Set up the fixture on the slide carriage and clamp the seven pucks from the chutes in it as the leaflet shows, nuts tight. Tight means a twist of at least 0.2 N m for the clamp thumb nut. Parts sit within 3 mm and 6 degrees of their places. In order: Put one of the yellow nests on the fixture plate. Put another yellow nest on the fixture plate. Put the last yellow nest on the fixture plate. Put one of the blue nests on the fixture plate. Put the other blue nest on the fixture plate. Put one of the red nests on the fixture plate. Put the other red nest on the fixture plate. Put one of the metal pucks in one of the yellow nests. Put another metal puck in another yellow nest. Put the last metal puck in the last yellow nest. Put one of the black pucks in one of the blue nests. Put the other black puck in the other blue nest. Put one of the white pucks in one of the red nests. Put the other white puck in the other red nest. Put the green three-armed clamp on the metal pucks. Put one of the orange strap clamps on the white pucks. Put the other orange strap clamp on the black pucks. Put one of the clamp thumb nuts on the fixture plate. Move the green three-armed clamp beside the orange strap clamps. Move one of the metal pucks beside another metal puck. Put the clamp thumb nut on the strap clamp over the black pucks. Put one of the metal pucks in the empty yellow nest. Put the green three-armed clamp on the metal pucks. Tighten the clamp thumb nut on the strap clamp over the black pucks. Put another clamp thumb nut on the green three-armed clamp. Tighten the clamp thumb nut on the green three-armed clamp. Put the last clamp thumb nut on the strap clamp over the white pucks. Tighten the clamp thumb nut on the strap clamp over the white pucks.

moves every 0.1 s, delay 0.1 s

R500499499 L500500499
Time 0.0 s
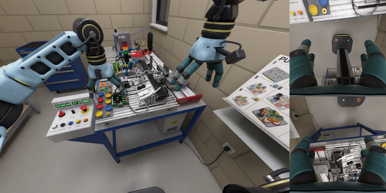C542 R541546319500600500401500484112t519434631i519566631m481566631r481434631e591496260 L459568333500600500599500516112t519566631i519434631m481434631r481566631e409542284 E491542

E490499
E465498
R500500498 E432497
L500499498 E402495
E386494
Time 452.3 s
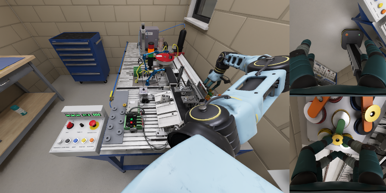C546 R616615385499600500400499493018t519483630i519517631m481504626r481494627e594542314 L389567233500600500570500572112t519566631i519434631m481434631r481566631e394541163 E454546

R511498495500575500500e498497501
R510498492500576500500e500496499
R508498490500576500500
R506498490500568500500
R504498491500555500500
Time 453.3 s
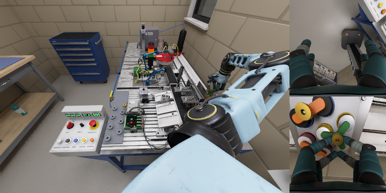C546 R622615381500600501483500598022t518480631i519519631m481507627r481492627e594538313 L389567234500600500570500572112t519566631i519434631m481434631r481566631e394541163 E454546

R496500506500447500500
R493500507500435500500t500499500m500508502r500493502
R491499506500428500500m500510503r500491503e501509502
R490499505500426499500i500501500m500511503r500490503
R489499503500425499500m500508502
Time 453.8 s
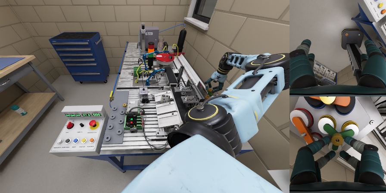C546 R619615384500600500416500554029t519477631i519522631m481516629r481484629e594541314 L389567233500600500570500572112t519566631i519434631m481434631r481566631e394541163 E454546

R488499500500425499500r500495501
R488498497500425500500m500503501r500497501
R488499494500425500500m500502501e506500490
R490499492500425500500e507501488
R492499490500425500500
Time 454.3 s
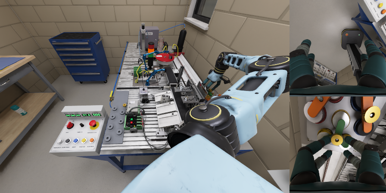C546 R614615384500600500414500449029t519477631i519523631m481522631r481478631e595541311 L389567233500600500569500572112t519566631i519434631m481434631r481566631e394541163 E454546

R494499488500425500500
R496499487500425500500
R498499487500425500500
R501499487500425500500e507502487
R504499487500425500500e507503487
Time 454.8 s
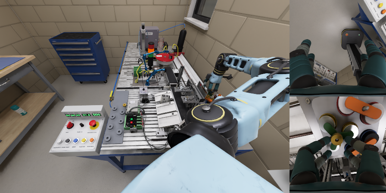C546 R612615379500600500506500400030t519477631i519523631m481523631r481477631e598540306 L389566234500600500569500572112t519566631i519434631m481434631r481566631e394541163 E454546

R506499488500425500500e507506488
R508499489500425500500
R510499492500425500500
R511499494500425500500
R512499497500425499500
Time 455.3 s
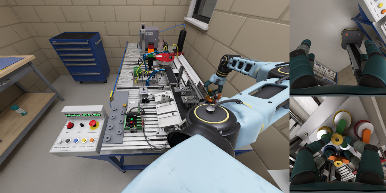C546 R615615375500600500592500460030t519477631i519523631m481523631r481477631e600542302 L389567234500600500570500572112t519566631i519434631m481434631r481566631e394541163 E454546

R512499499500425499500e501508501
R512499502500425499500e500511504
R511499504500425500500
R508499505500434500500t500504500i500495500m500495500r500504500
R506499505500449500500
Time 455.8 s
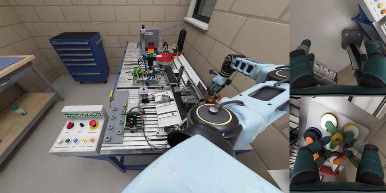C546 R620615376500600500578500563029t519477631i519523631m481523631r481477631e600546304 L389566234500600500569500572112t519566631i519434631m481434631r481566631e394541163 E454546

R503499503500467499500t500504500i500495500m500495500r500504500
Rt500504500i500495500m500495500r500504500
Rt500499500i500501500r500504500
R500499499500498500500t500503499i500494498m500495498r500505498
Rt500511496i500481492m500484493r500516493
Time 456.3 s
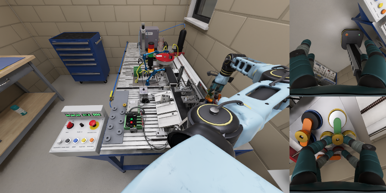C546 R621615378500600500549500587023t519481631i519519631m481516631r481483631e600546305 L389566234500600500569500572112t519566631i519434631m481434631r481566631e394541163 E454546

Rt500519492i500470485m500475486r500525487
Rt500520491i500469484m500476486r500524487
R500499498500502500500t500521491i500469484m500482490r500518490
R499499497500511500500
R497499495500524500500
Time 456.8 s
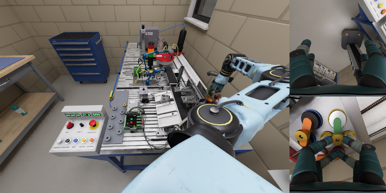C546 R621615378500600500550500587018t519483630i519517631m481505626r481494626e599546305 L389566234500600500570500572112t519566631i519434631m481434631r481566631e394541163 E454546

R495499493501543500500e504498492
R492499493501559500500
R490499493501569500500
R489499495500573501500
R488499498500575501500
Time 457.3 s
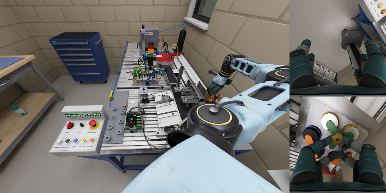C546 R618615376501600501595499532018t519483630i519517631m481505627r481494627e600544302 L389566234500600500570500572112t519566631i519434631m481434631r481566631e394541163 E454546

R488499500500575501500e499495501
R488499503500576501500e498496503
R489499505501576501500e498497505
R491499507501575500500e496495508
R493499509500575500500e494496510
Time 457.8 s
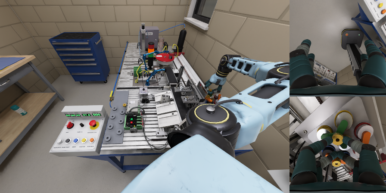C546 R614615377500600500571500430018t519483630i519517631m481505627r481494627e599542304 L389567234500600500570500572112t519566631i519434631m481434631r481566631e394541163 E454546

R496499510500575500500e494499513
R498498511500575501500
R501499511501575500500
R503499511501575500500
R506498509501576500500
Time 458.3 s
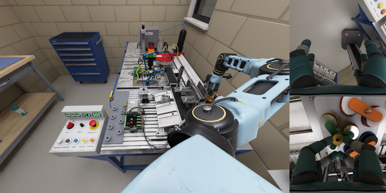C546 R612615381500600500471500404018t519483630i519517631m481505627r481494627e597541309 L389567234500600500570500572112t519566631i519434631m481434631r481566631e394541163 E454546

R508499508500576500500e493503512
R510499506500575500500e494504510
R511499503500575500500e495503508
R512499500500575500500e496501506
R512499498500575500500e497500504
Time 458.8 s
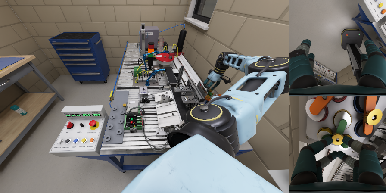C546 R616615385500600500401500483018t519483630i519517631m481505627r481494627e594542314 L389567233500600500569500572112t519566631i519434631m481434631r481566631e394541163 E454546

R512499495500575500500
R511498493500575500500
R509498491500575500500
R507498489500573499500
R505498490500562499500
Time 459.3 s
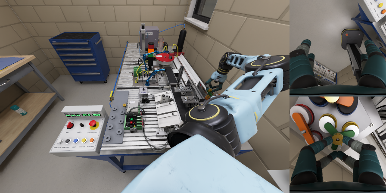C546 R621615383500600500440500580018t519483630i519517631m481505627r481494627e593540314 L389567233500600500569500572112t519566631i519434631m481434631r481566631e394541163 E454546

R503498491500547500500t500515495i500475489m500487493r500514493
R501498494500527500500t500505498i500491497m500495498r500505498e502498496
R500499497500509500500t500499500i500501500m500501500r500499500
R499499500500490500500t500497500i500503500m500503500r500497500
R499499503500474500500t500496500i500504500m500504500r500496500
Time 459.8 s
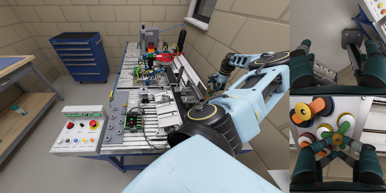C546 R622615381500600500486500599021t519481630i519518631m481506627r481493627e594538312 L389567234500600500570500572112t519566631i519434631m481434631r481566631e394541163 E454546

R497499506500455500500
R494500508500439500500
R492500508500430500500t500501500i500501500m500509502r500493502
R490499506500426500500t500500501i500501500m500511503r500491503
R489499504500425500500i500501500m500511503r500490503e501506499
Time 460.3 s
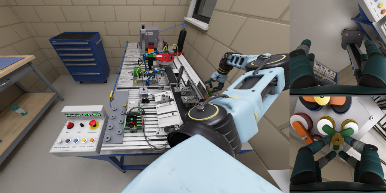C546 R620615384500600500422500563027t519478630i519522631m481513628r481487628e593541314 L389567234500600500570500572112t519566631i519434631m481434631r481566631e394541163 E454546

R488499502500425500500t500499500i500501500r500493502e502504496
R488499499500425500500t500499500m500504501r500495501e503501494
R489499496500425500500m500503501e504499492
R489499493501425500500e507499490
R490499491501425500500e508500488
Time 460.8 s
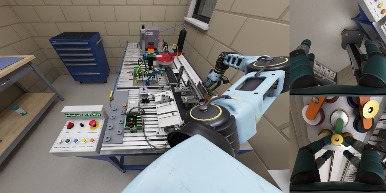C546 R615615384500600500409500459029t519477631i519523631m481522631r481478631e595542312 L389567234500600500570500572112t519566631i519434631m481434631r481566631e394541163 E454546

R492498489500425500500
R494499488500425499500
R497499487500425500500
R500499486500425500500
R502499487500425500500e507502487
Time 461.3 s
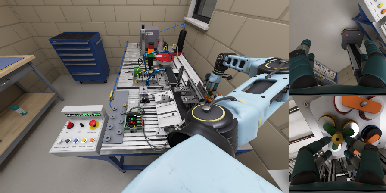C546 R612615380500600500495500400030t519477631i519523631m481523631r481478631e598541307 L389566234500600500569500572112t519566631i519434631m481434631r481566631e394541163 E454546

R504499487500425500500e507504487
R507499488500425500500e506505489
R509499490500425500500e505505491
R511499493500425500500e503505494
R512499495500425500500e502506497
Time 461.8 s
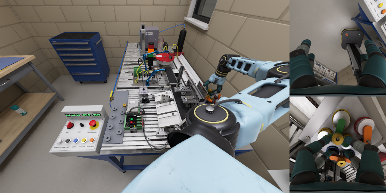C546 R614615376500600500587500450030t519477631i519523631m481523631r481478631e600543302 L389567234500600500570500572112t519566631i519434631m481434631r481566631e394541163 E454546

R512499498500424500500e501508500
R512499500500424499500e501510502
R511499503500425499500
R510500505500427499500t500505500i500495500m500495500r500504501
R508500505500441500500
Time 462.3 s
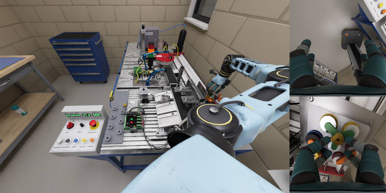C546 R619615376500600500584500554029t519477631i519523631m481523631r481478631e600546304 L389567234500600500570500572112t519566631i519434631m481434631r481566631e394541163 E454546

R505499504500458500500t500505500i500495500m500495500r500504500
R502499502500476500500t500505500i500495500m500495500r500505500
Rt500505499i500493498m500493498r500507498
Rt500512495i500481492m500483493r500518493
Rt500519491i500470485m500474486r500527486
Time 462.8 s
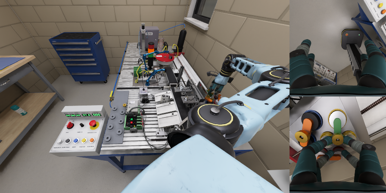C546 R621615378500600500548500588020t519482632i519519632m481514630r481485630e600547305 L389567234500600500569500572112t519566631i519434631m481434631r481566631e394541163 E454546

Rt500520491i500469484m500477487r500523487
Rt500521491i500468484m500482490r500518490
R500498498501507500500t500527485i500460474m500474482r500526482
R498498496500519500500t500529484i500458472m500472480r500528480
R497498495500530500500i500458471m500472479r500528479
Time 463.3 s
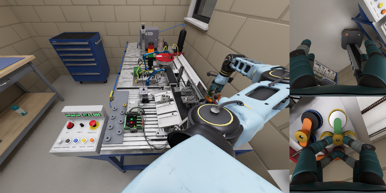C546 R621616377500600500552500586017t519484630i519517631m481505626r481495627e600547305 L389567234500600500570500572112t519566631i519434631m481434631r481566631e394541163 E454546

R496498494500537500500
R495498495501539500500e503499494
R495498495501540500500
R494498496500540501500
R494498496500540501500
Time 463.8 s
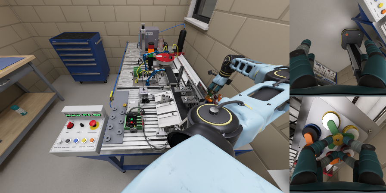C546 R619616376501600500588499547017t519484630i519517631m481505626r481495627e600545303 L389567234500600500570500572112t519566631i519434631m481434631r481566631e394541163 E454546

R494498497500540501500
R494498498500540500500
R494498499501540500500
R494498499501540500500
R494498500501540500500e500498500
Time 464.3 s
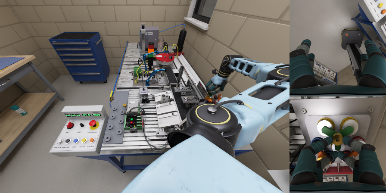C546 R616616375500600500600500491017t518484630i519517631m481505626r481495627e600543302 L389567234500600500570500572112t519566631i519434631m481434631r481566631e394541163 E454546

R494498501500540501500e499499501
R494498502500540501500e499501502
R495498502501540500500e499499503
R495498503501539500500
R496498503501539500500
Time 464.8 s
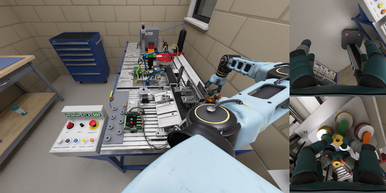C546 R614616376500600500578500437017t518484630i519517631m481505626r481495627e600542303 L389567234500600500569500572112t519566631i519434631m481434631r481566631e394541163 E454546

R496498504500540500500
R497498504500540500500
R497498505500540500500
R498498505501540500500
R499498505501540500500
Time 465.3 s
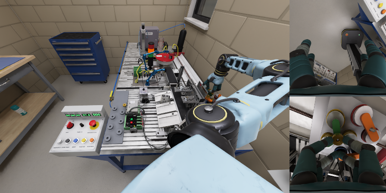C546 R612615379500600500530500405017t518484630i519517631m481505626r481495627e598541306 L389566234500600500570500572112t519566631i519434631m481434631r481566631e394541163 E454546

R500498505501540500500
R500498505500539500500e497502506
R501498505500539500500
R502498505501540500500
R503498505501540500500
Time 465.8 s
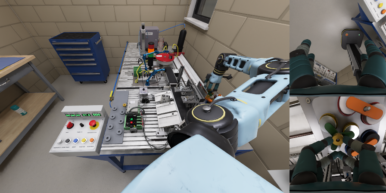C546 R612615381500600500473500404017t518484630i519517631m481505626r481495627e597541309 L389566234500600500570500572112t519566631i519434631m481434631r481566631e394541163 E454546

R503498504501540500500
R504498504500540500500
R504498503500540500500
R505498503500540499500
R505498503500540499500e497502505
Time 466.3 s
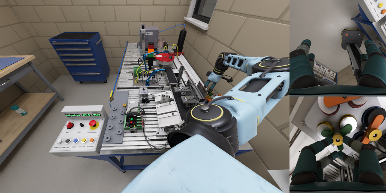C546 R614615383499600500425500434017t518484630i519517631m481505626r481495627e595541312 L389566233500600500570500572112t519566631i519434631m481434631r481566631e394541163 E454546

R506498502500540500500e497502504
R505498501500535500500e498503503
R504498500500527500500
R503498499500520500500
R500499498500497500500
